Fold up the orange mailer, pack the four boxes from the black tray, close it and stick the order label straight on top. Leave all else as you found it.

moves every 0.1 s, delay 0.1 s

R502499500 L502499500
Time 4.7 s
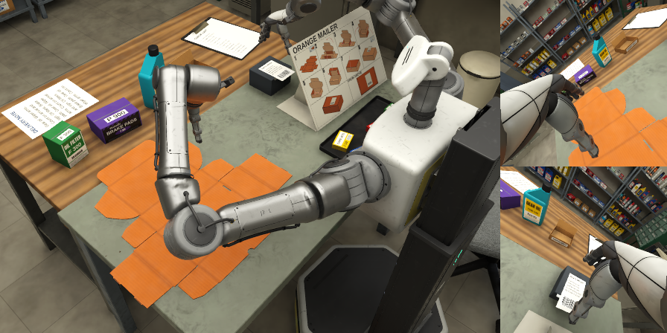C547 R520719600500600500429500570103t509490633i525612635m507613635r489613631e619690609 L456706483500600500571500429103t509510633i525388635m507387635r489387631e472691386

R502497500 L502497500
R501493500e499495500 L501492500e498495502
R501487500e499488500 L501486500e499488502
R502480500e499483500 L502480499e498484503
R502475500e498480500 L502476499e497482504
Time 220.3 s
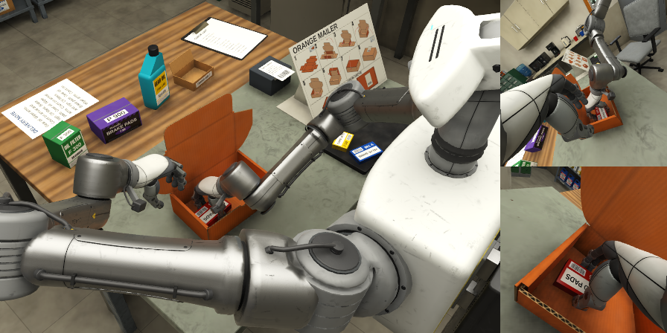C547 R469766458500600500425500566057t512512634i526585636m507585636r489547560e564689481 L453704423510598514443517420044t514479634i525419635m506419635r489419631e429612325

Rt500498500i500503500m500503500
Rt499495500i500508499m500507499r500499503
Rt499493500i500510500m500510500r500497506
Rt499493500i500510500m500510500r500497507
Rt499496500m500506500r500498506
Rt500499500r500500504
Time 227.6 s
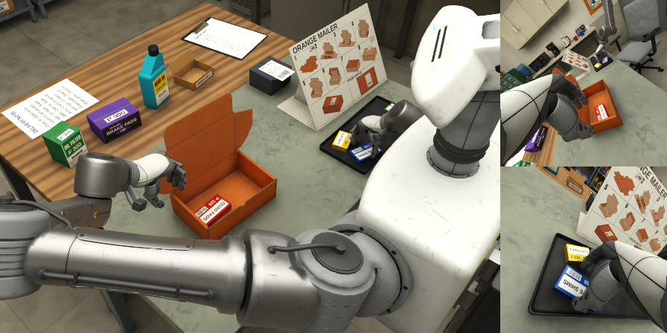C547 R590764521500600500451500587063t512510634i525590636m507589636r489543571e658646489 L453704423510599514443517420044t514479634i525419635m506419635r489419631e429612325

R501503499t500501500e496504502
Re497500502
hold
hold
Rt500501500i500498500m500498500
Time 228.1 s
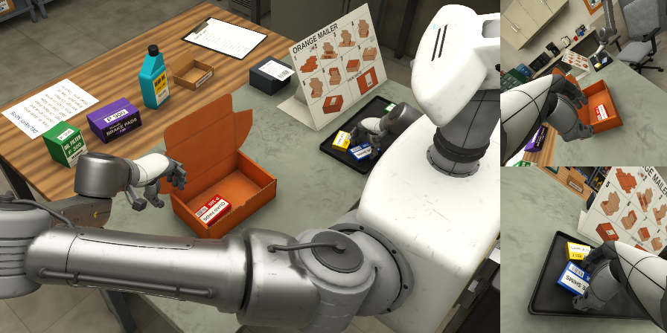C547 R590766521500600500451500587061t512512634i525590636m507589636r489543571e657647489 L453704423510599514443517420044t514479634i525419635m506419635r489419631e429612325

Rt501504500i500495500m500495500
Rm500495500
Rt501504500i500495500m500495500
Rt501504500i500495500m500495500
Rt500499500i500495500m500499500
Rt500504499i500499499m500498499
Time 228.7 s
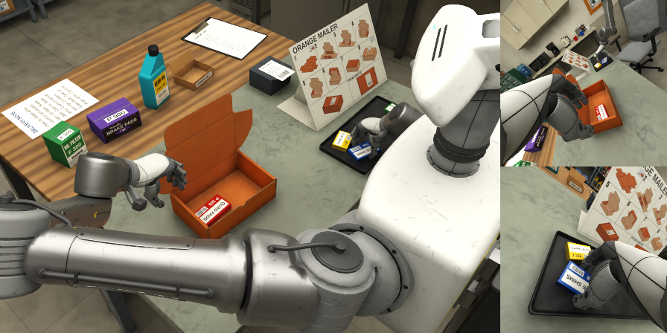C547 R590766521500600500451500587052t513515634i526583636m507583636r489543571e657647489 L453704423510599514443517420044t514479634i525419635m506419635r489419631e429612325

Rt501512498i500497499m500496498r500500497
Rt501519497i499494499m500493498
Rt501518498i499492499m499492498r500500497
Rt501517498i499490499m499490498r500500497
Rt501517498r500500497
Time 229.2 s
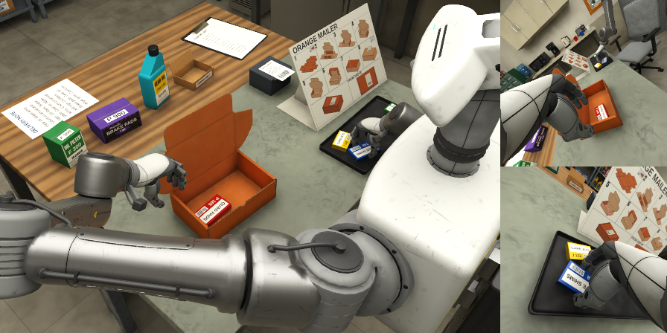C547 R590766521500600500451500587050t513517634i525584635m507583635r489543568e657647489 L453704423510599514443517420044t514479634i525419635m506419635r489419631e429612325

Rt501517497r500500497
Rt501518497m500491498r500501497
Rt501518497r500501497
Rt501518497r500501497
Rt501518497
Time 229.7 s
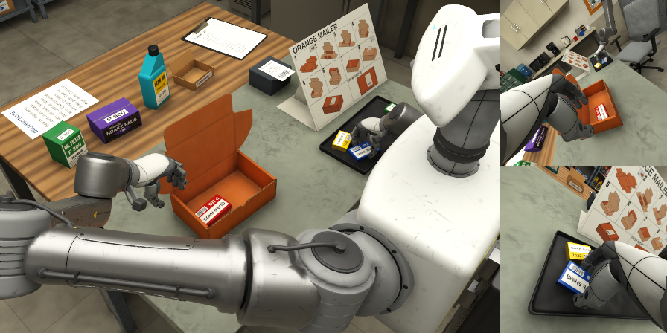C547 R590766521500600500451500587050t513516634i526583635m507583635r489545563e657647489 L453704423510599514443517420044t514479634i525419635m506419635r489419631e429612325

Rt501518497r500501498
R500497499t501518497
R500489499t501518497r500502499
R500478499t501518497
R500463499t501518497
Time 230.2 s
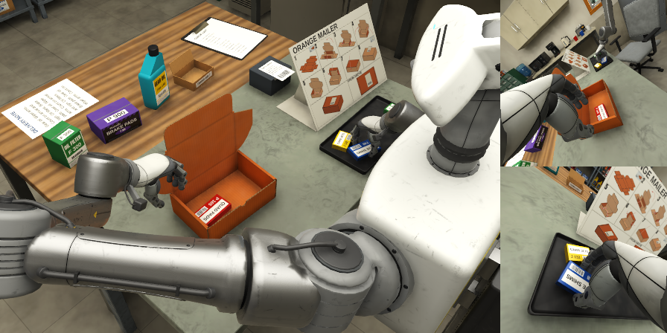C547 R590763521500600500451500587050t513516634i526583635m507583635r489547560e657646489 L453704423510599514443517420044t514479634i525419635m506419635r489419631e429612325

R498452498t501518497
R490451494500499500500t501518497
R480457489500498500500t500518497
R468471485500497500500t500518497
R457485481500496500500t500518497
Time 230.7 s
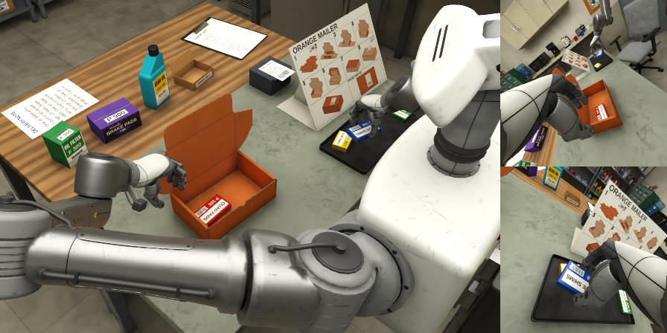C547 R584740518500600500449500586050t513516634i526583635m507583635r489547560e659628488 L453704423510599514443517420044t514479634i525419635m506419635r489419631e429612325

R452494479500495500500t500518497e480521515 Le500502502
R452498478500495500500t500518497e476525516
R452499478500495500500t500518497e472529516
R452499478500495500500t500518497e470530515
R452499477500495500500t500518497e467530514
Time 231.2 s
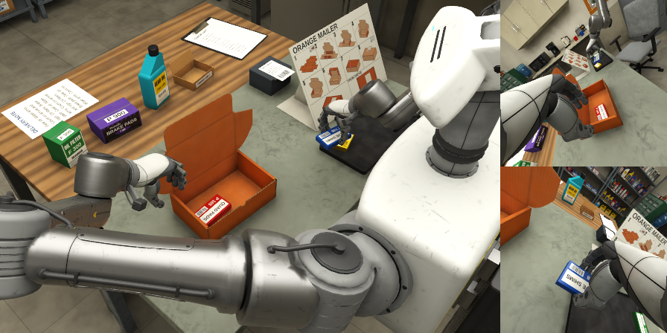C547 R558738507500600500442500581050t513516634i526583635m507583635r489547560e649639495 L453704423510599514443517420044t514479634i525419635m506419635r489419631e429612325

R452499478501495500500t500518497e464529513
R452499478501495501500t500518497e460529511
R452499478500496501500t500518497e458526510
R452499478500496500500t500518497e455525508
R452499478500495500500t500518497e454522506
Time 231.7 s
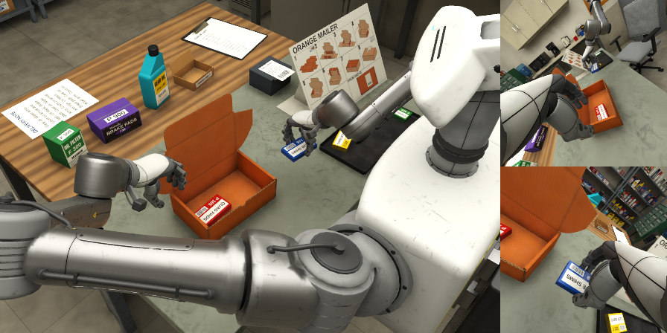C547 R531738495500600500435500576050t513516634i526583635m507583635r489547560e629654502 L453704423510599514443517420044t514479634i525419635m506419635r489419631e429612325

R452499478500495501500t500518497e452520503
R453499478500495500500t500518497e452518501
R453499478500495500500t500518497e451515499
R452499479501496501500t500518497e451513497
R452499479501496501500t500518497
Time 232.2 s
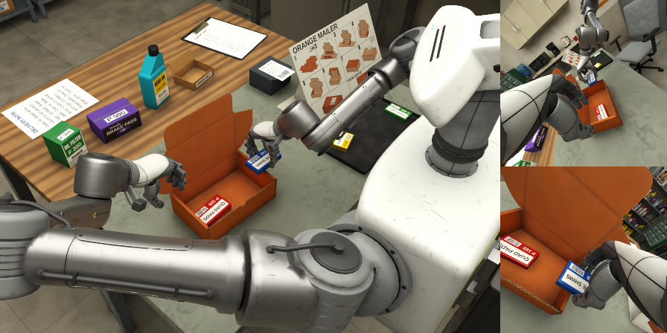C547 R504739484501600500428501570050t513516634i526583635m507583635r489547560e604664503 L453704423510599514443517420044t514479634i525419635m506419635r489419631e429612325

R456499480500496500500t500518497
R474498487500497501500t500518497
R492498495t500518497
Rt500518497
Rt500518497
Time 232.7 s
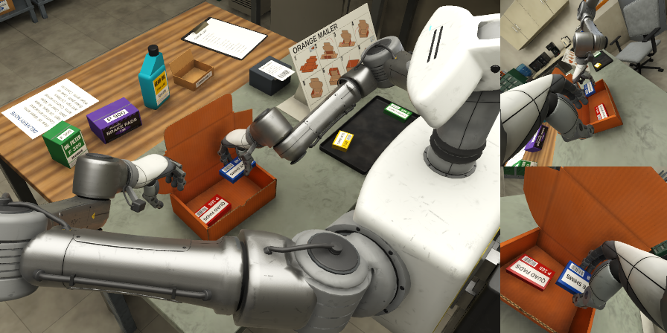C547 R489739477500600500425500566050t513516634i526583635m507583635r489547560e586669500 L452705423510598514443517420044t514479634i525419635m506419635r489419631e429612325

Rt500518497
Rt500518497
R501499500t500518497
R501499501t500518497 L501499499
Rt500518497
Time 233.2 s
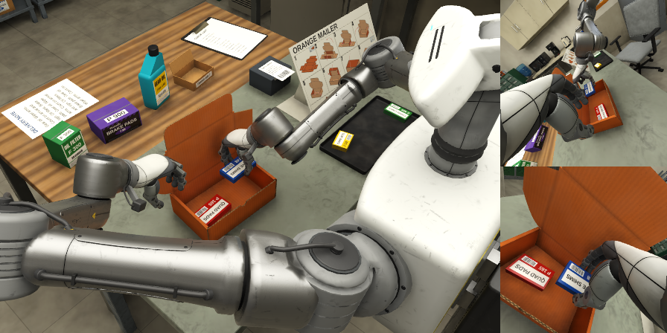C547 R489739477500600500425500566050t513516634i526583635m507583635r489547560e587669500 L452705423510598514443517420044t514479634i525419635m506419635r489419631e429612325

Rt499518497
Rt499518497
Rt499518497
R501508499t499518497
R502523499t499518497
R502533499t499518497e497517492
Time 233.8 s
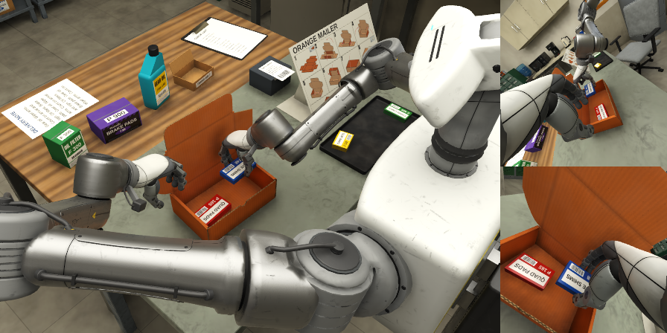C547 R489742477500600500425500566050t513516634i526583635m507583635r489547560e587670500 L453704423510598514443517420044t514479634i525419635m506419635r489419631e429612325

R502536500t499518497
R501535500500500500500t499518497
R501535499t499518497
R501530499t499518497e497517490
R502521499t499518497e497511493
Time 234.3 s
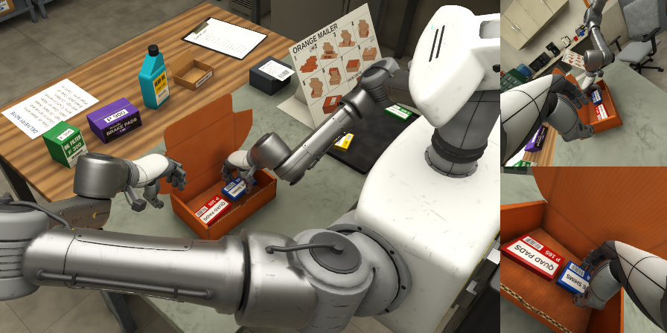C547 R489762477501600500425501566050t513516634i526583635m507583635r489547560e586680494 L453704423510599514443517420044t514479634i525419635m506419635r489419631e429612325

R502511499t499518497
Rt499518497
R501499500t499518497
R501499500t499518497
Rt499518497
Rt499509499i500496499m500496499
Rt500501500i500499500m500499500
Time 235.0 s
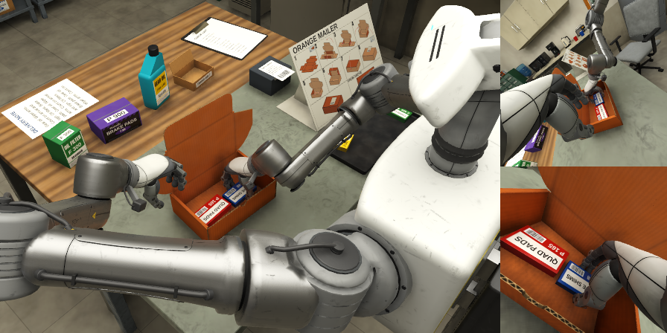C547 R490766477500600500425500566051t513516634i526583635m507583635r489547560e586684492 L453704423510598514443517420044t514479634i525419635m506419635r489419631e429612325

Rt500499500i500501500m500501500
hold
Rt500499500i500501500m500501500
Ri500501500m500501500
Rt499496500i500505500m500505500
Rt499493500i500508500m500509500r500498505
Rt499491500i500511500m500511500
Rt499491500i500511500m500511500r500499506
Rt498491500i500511500m500510500r500499506
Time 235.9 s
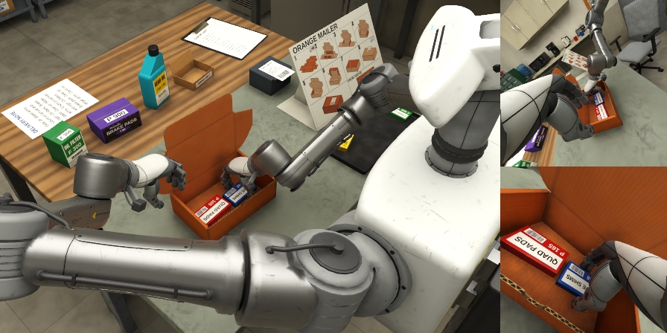C547 R490766477500600500425500566069t511507634i526593635m507593635r489545564e586684492 L453704423510598514443517420044t514479634i525419635m506419635r489419631e429612325

Rt498490500i500510500m500510500r500499505
Rt498490499i500510500m500510500r500499503
Rt499493499i500505500m500508500r500499502
Ri500503500
hold
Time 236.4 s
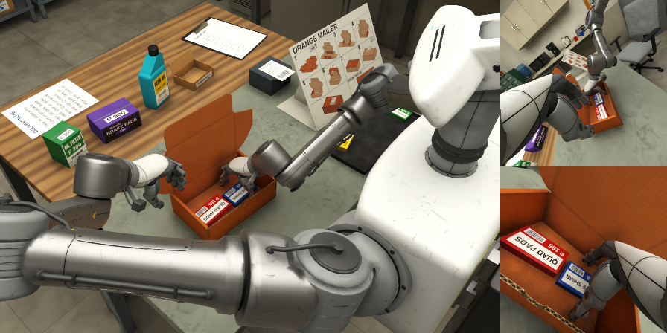C547 R490766477500600500425500566102t509492633i526610636m507610636r489544571e586684492 L453704423510598514443517420044t514479634i525419635m506419635r489419631e429612325

hold
hold
R501487500
R501465500
R502450500e500472515
R505447502e502467517
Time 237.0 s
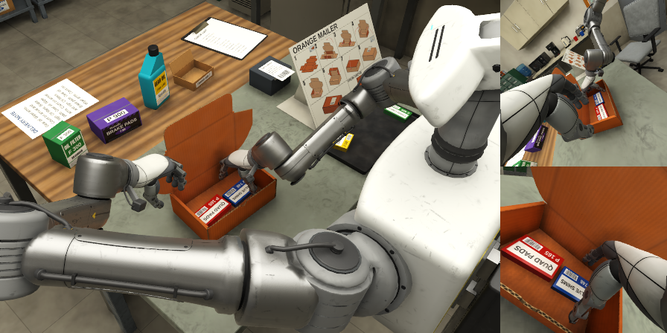C547 R490756477500600500425500566103t509491633i526611635m507611636r489543572e587680495 L453704423510598514443517420044t514479634i525419635m506419635r489419631e429612325

R514453508e512468516
R527463516e527470515
R537476523e537474512
R544489527500501499500e543478508
R546497529e546481504
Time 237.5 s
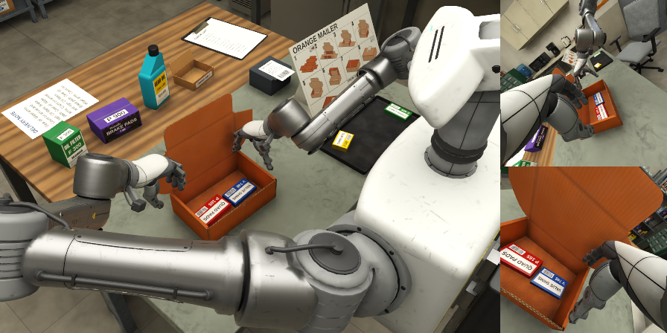C547 R502737486500600501425499566103t509491633i526611635m507611636r489543572e599664503 L453704423510598514443517420044t514479634i525419635m506419635r489419631e429612325

R546500529e546481501
R546500528e544478499
R546500528e542479496
R545501528499501500500e540479494
R545501528e537476493
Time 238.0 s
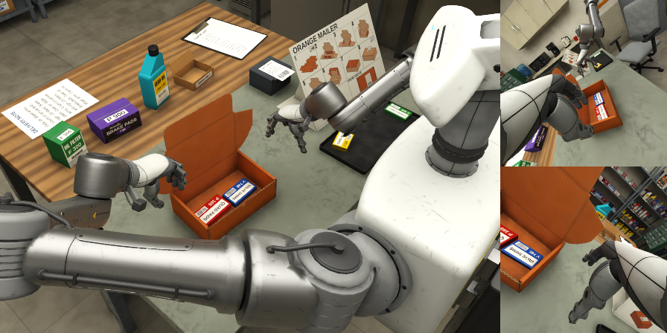C547 R527737502500600500426500567103t509491633i526611635m507611636r489543572e624653503 L453704423510598514443517420044t514479634i525419635m506419635r489419631e429612325

R546500529e535476491
R546500528e531477490
R545499528
R545499528500501500500
R545500528
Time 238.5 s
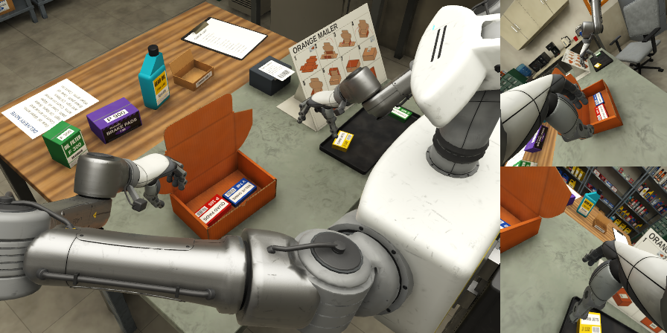C547 R552737518500600500426500567103t509491633i526611635m507611636r489543572e644639498 L453704423510599514443517420044t514479634i525419635m506419635r489419631e429612325

R545500527
R545500528
R545500528501501500500
R545500528
R545500527
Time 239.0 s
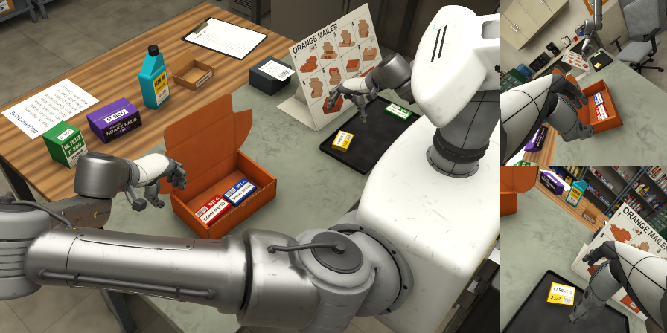C547 R576738535500600500427500568103t509491633i526611635m507611636r489543572e655630491 L453704423510599514443517420044t514479634i525419635m506419635r489419631e429612325

R545500527
R545500527
R546500527500501500500
R546500527
R545500527
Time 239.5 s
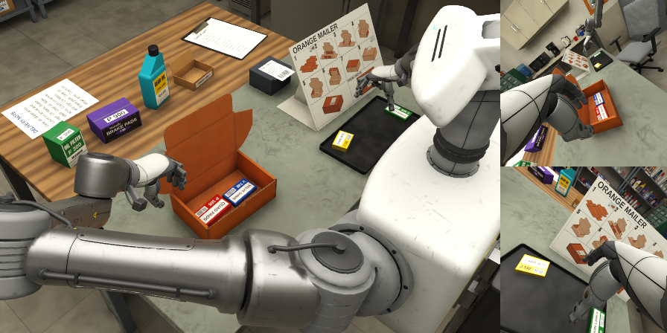C547 R601738551500600500427500569103t509491633i526611635m507611636r489543572e664631485 L453704423510599514443517420044t514479634i525419635m506419635r489419631e429612325

R545499527
R545500527
R545500528
R534499521500501500500
R516498508
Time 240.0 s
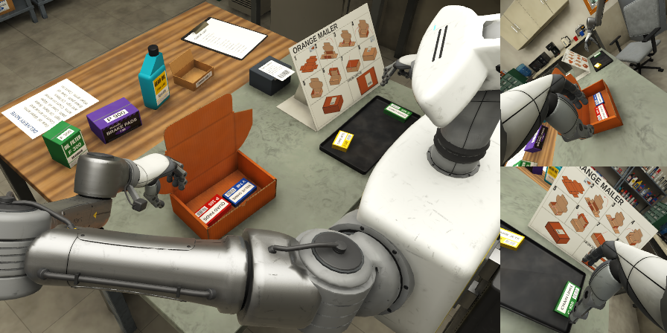C547 R626739567500600500427500569103t509491633i526611635m507611636r489543572e667639483 L453704423510599514443517420044t514479634i525419635m506419635r489419631e429612325

hold
hold
hold
hold
hold
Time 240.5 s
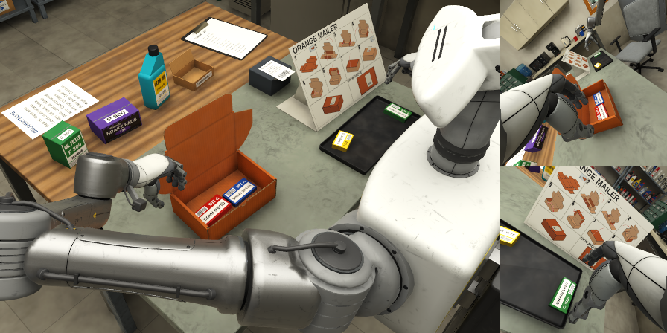C547 R627739568500600500428500569103t509491633i526611635m507611636r489543572e666640483 L453704423510599514443517420044t514479634i525419635m506419635r489419631e429612325

hold
hold
R500498497
hold
hold
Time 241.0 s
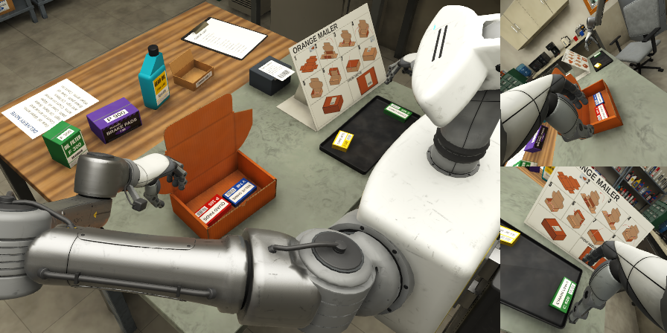C547 R627739568500600500428500569103t509491633i526611635m507611636r489543572e666640483 L453704423510599514443517420044t514479634i525419635m506419635r489419631e429612325

R500520501501499500500t500503501i500498501m500499500
R499542503501498500500t500504501i500499500
R499550503500498500500t500511502i499495501m500496500r500500498e484556502
R499546502t500501500i500501500m500498500r500501500
R499533499t500503500i500504499m500498500
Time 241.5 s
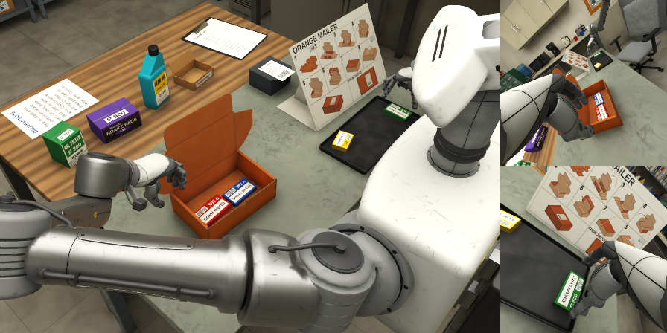C547 R627756569500600500426500568092t510498635i525604637m507609636r489543570e662655484 L453704423510599514443517420044t514479634i525419635m506419635r489419631e429612325

R499517497t500511501i500499500m500494500r500500498
R500509497t500497499i500502499m499500500r500499500
R500509498t499494499i500502499m500502500
R500506499
Rt500497499
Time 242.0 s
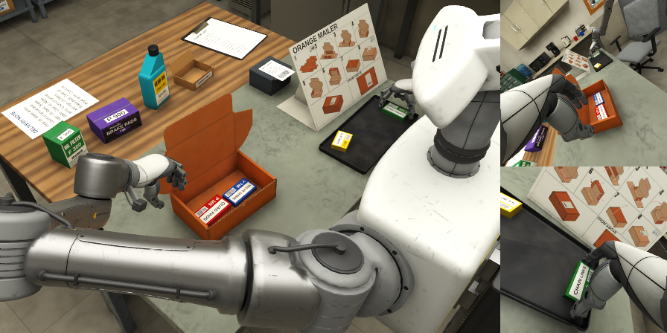C547 R627766569500600500426500568097t509495634i525608636m507608636r489543571e658667483 L453704423510599514443517420044t514479634i525419635m506419635r489419631e429612325

hold
hold
hold
hold
R500498499
hold
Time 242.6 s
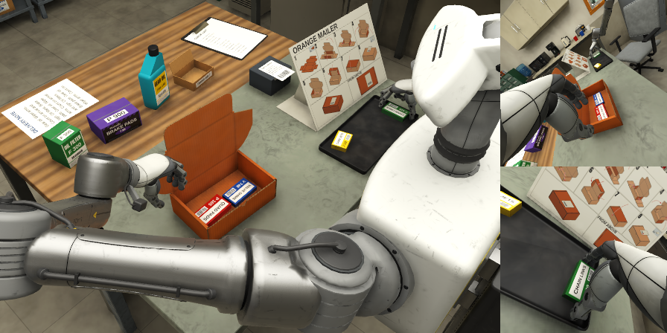C547 R627766569500600500426500568098t509494633i525609636m507608636r489543571e658668483 L453704423510599514443517420044t514479634i525419635m506419635r489419631e429612325

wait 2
Rt501505501i500497500m500497500
Rt501506501i500496500m500496500
Ri500496500m500495500
Rt501504500i500496500m500495500
Ri500496500m500495500
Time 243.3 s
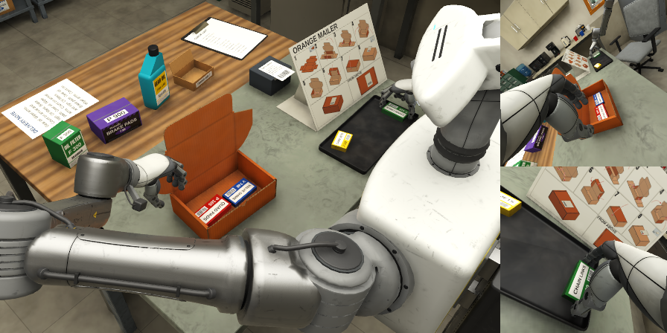C547 R627766569500600500426500568088t510499634i525604636m507603635r489543571e658667483 L453704423510599514443517420044t514479634i525419635m506419635r489419631e429612325

Rt500503500i500497500m500495500
Rt501503500i500497500m500495500
Rt500499500i500496500m500501500
Ri500501500
Rt500507501i500499500m500497500
Rt501514501i500495501m500493500r500500497
Rt501519500i500492500m500490499
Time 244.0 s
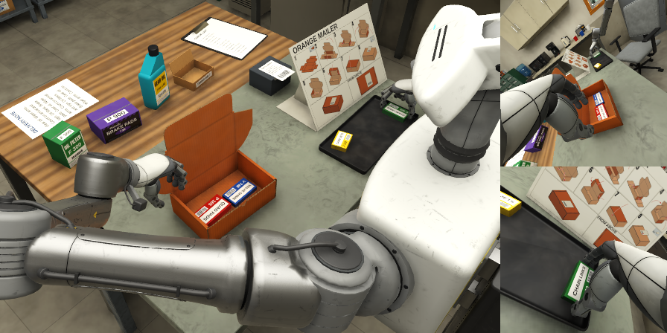C547 R627766569500600500426500568083t510501634i525600636m507600636r489543571e658667483 L453704423510599514443517420044t514479634i525419635m506419635r489419631e429612325

Rt500517500r500500497
Rt500517500i499492500r500500497
Rt500517500r500500497
Rt500517500r500500497
Rt500517500r500501497
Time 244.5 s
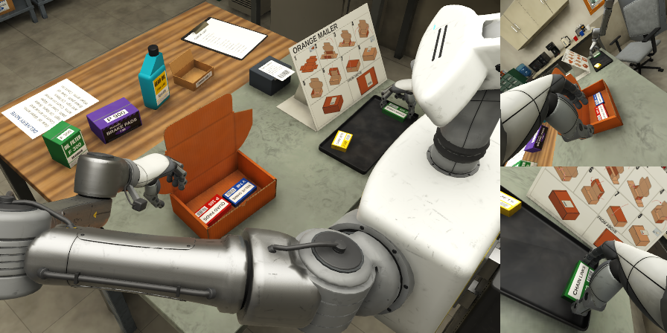C547 R627766569500600500426500568080t511503634i525599635m507599635r489543566e658667483 L453704423510599514443517420044t514479634i525419635m506419635r489419631e429612325

Rt500517500r500501497
Rt500517500
Rt500517500r500501498
R500493498t500517500
R500484498t500517500r500502499
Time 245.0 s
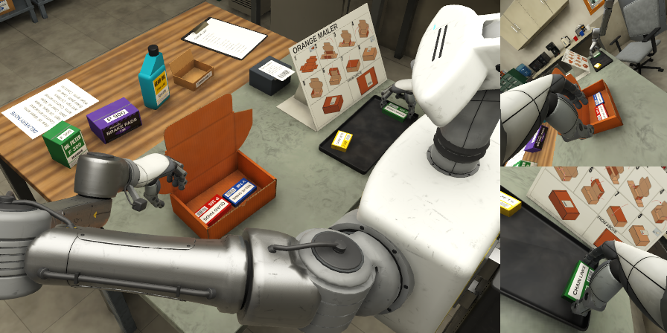C547 R627766569500600500426500568080t511503634i525599635m507599635r489544562e658667483 L453704423510599514443517420044t514479634i525419635m506419635r489419631e429612325

R501469499t500517500
R500455498t500517500r500501499
R495449495t500517500
R487451489t500517500
R476462481t500517500
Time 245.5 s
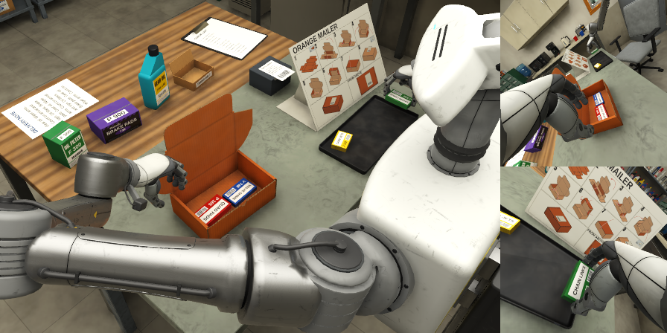C547 R626748569500600501426500568080t511503634i525599635m507599635r489546560e664650484 L453704423510599514443517420044t514479634i525419635m506419635r489419631e429612325

R465478474t500517500
R459490470t500517500i500493501
R457496469t499517500
R457498468t499517500
R457498468t499517500
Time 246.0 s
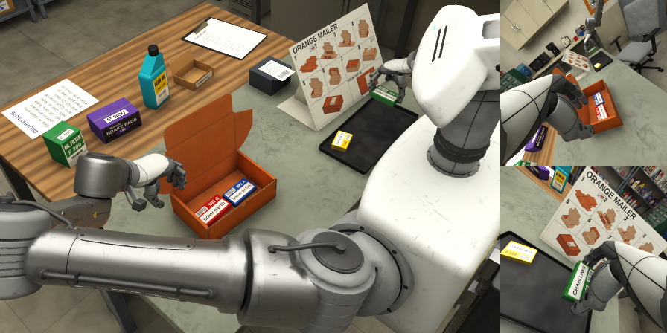C547 R607738556501600500427500568080t511503634i526599636m507599635r489546560e666633484 L453704423510599514443517420044t514479634i525419635m506419635r489419631e429612325

R457498468t499517500
R457498468t499517500
R457499468t499517500
R458499468t499517500
R458499468500499500500t499517500
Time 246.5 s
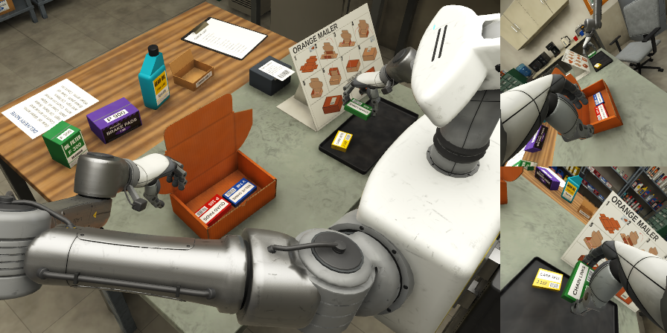C547 R583738539500600500427500568080t511503634i526599636m507599635r489546560e658628489 L453704423510599514443517420044t514479634i525419635m506419635r489419631e429612325

R458499468t499517500e480508513
R457499468t499517500
R456498469t499517500
R457499468t499517500
R457499468t499517500
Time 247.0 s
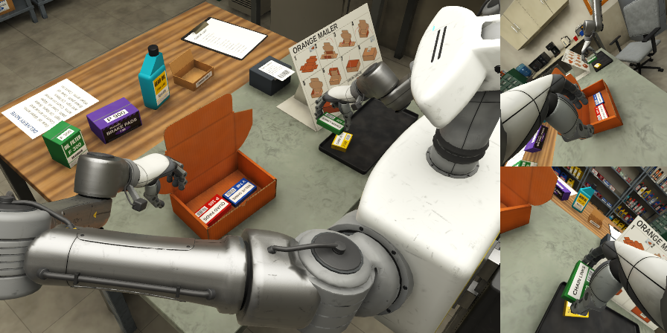C547 R560738522500600500426500567080t511503634i526599636m507599635r489546560e648633496 L453704423510599514443517420044t514479634i525419635m506419635r489419631e429612325

R457499469500499500500t499517500e468519514
R456498469t499517500e466521513
R456498469t499517500e464525511
R457499468t499517500e461524510
R457499468t499517500e457524508
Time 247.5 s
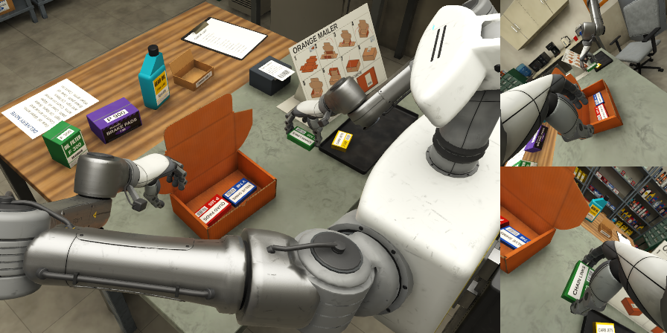C547 R536738505500600500426500567080t511503634i526599636m507599635r489546560e632645502 L453704423510599514443517420044t514479634i525419635m506419635r489419631e429612325

R457499468t499517500e455523506
R457499469t499517500e452521504
R457499469t499517500
R457498469t499517500
R457498469t499517500e450519495
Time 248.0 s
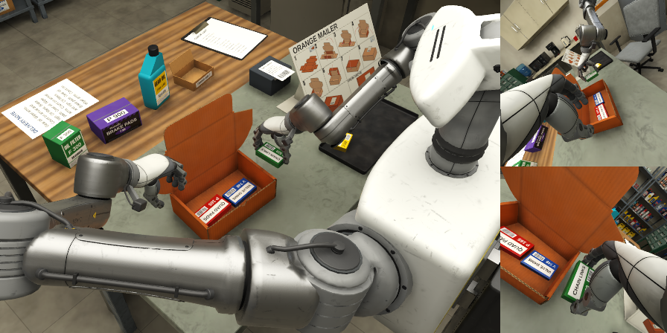C547 R512738488500600500426500567080t511503634i526599636m507599635r489546560e608657505 L453704423510599514443517420044t514479634i525419635m506419635r489419631e429612325

R457499469t499517500e449516493
R457499469t499517500e449514490
R458499469t499517500e450513487
R458499469t499517500e451512484
R458498469t499517500e452511481
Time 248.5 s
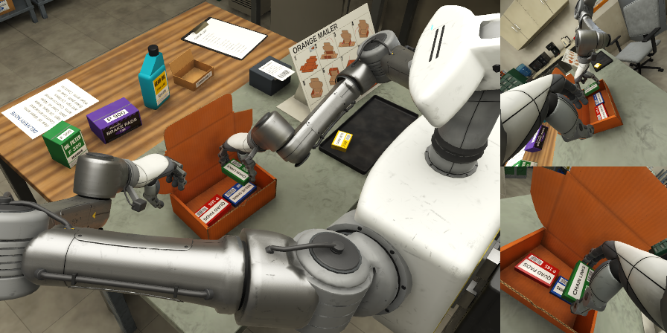C547 R488738471501600500426500567080t511503634i526599636m507599635r489546560e581666500 L453704423510599514443517420044t514479634i525419635m506419635r489419631e429612325

R457498469t499517500e453509479
R468499476t499516500e464506482
R486498488500499501500t499517500
R499498498t499517500
Rt499517500
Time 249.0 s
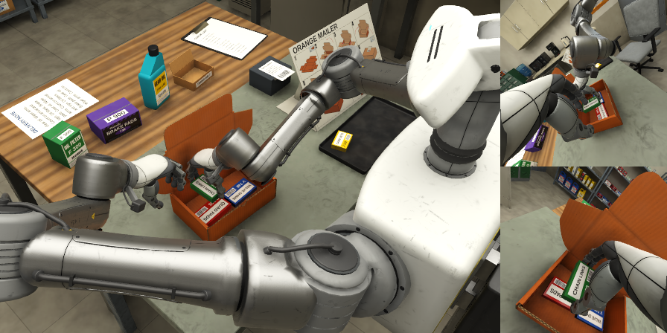C547 R469738458501600500425500567080t511503634i526599636m507599635r489546560e561669491 L452705422510598514443517420044t514479634i525419635m506419635r489419631e429612325

Rt499516500
Rt499516500
Rt499517500
R501500501t499517500
Rt499517500
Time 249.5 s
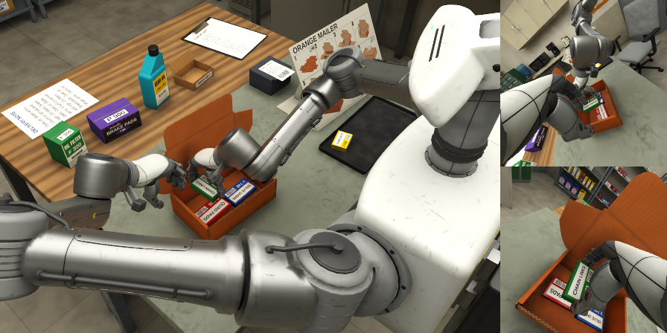C547 R469738458500600500425500566080t511503634i526599636m507599635r489546560e561670491 L452704423510598514443517420044t514479634i525419635m506419635r489419631e429612325

Rt499516500
Rt499516500
Rt499517500
R501502500t499517500
R501517499t499517500
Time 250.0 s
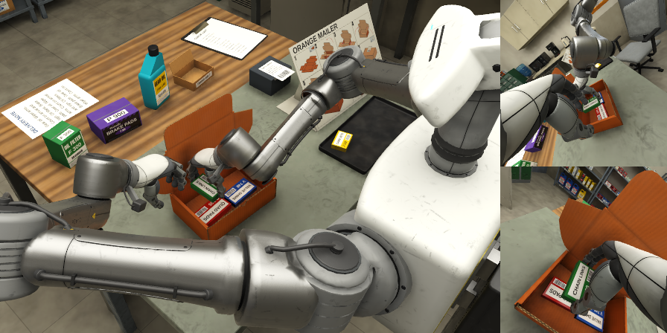C547 R469739458500600500425500566080t511503634i526599636m507599635r489546560e561670491 L453704423510598514443517420044t514479634i525419635m506419635r489419631e429612325

R501533499t499516500
R501540500t499516500e499522488
R502539500t499517500e499521488
R502529499t499517500e499516490
R502517500t499517500e499510494
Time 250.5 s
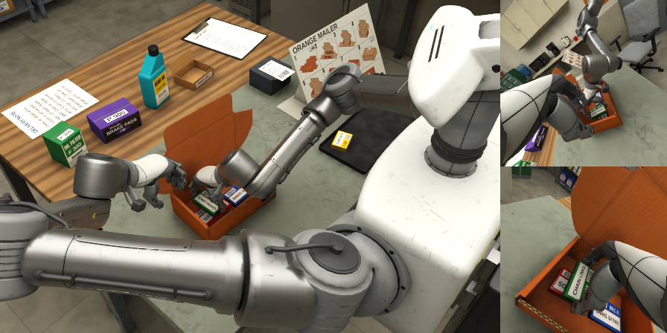C547 R469757458501600500425501566080t511503634i526599636m507599635r489546560e561679487 L452705423510598514443517420044t514479634i525419635m506419635r489419631e429612325

R501507500t499516500e499505496
Rt499516500e499502498
R501499500t499517500
Rt499517500
Rt499512500i499494500m500493500
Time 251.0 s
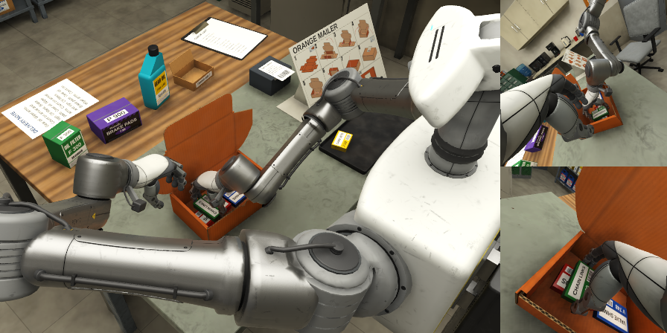C547 R469760458500600500425500566080t511503634i526599636m507599635r489546560e562682485 L453704423510598514443517420044t514479634i525419635m506419635r489419631e429612325

Rt500504500i500498500m500498500
Rt500499500i500501500m500501500
hold
Ri500501500m500501500
Rt500500501i500501500m500501500
Rt500498500i500503500m500503500
Rt499493500i500507500m500508500r500499503
Ri500507500r500498506
Rr500497507
Rr500499506
